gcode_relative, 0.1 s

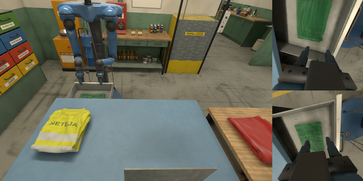R 410 -110 824, 16 0 -99, -99 0 -16, 56. L 417 105 832, 16 0 -99, -99 0 -16, 56. Base. Camera 1558 400 1690, -76 6 -65, 4 100 5

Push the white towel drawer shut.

T1 G91 G1 X-0.6 Y0.2 Z1.3
T2 G91 G1 X-0.4 Y0.1 Z1.3
